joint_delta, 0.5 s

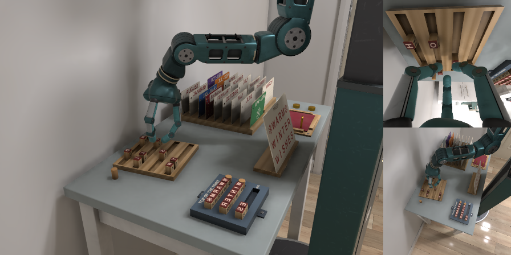R joints -44 -3 95 -16 -63 -109, 326 270 68, -11 40 -91, -95 23 21, 24, tips 0 -20 152, 17 10 153, -18 10 152. Torso joints 825. Base. Camera -238 854 472, 55 -72 -43, -80 -60 -1

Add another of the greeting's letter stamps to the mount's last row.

R618583385565564361501t500499500i500500500m500500500 B500500500
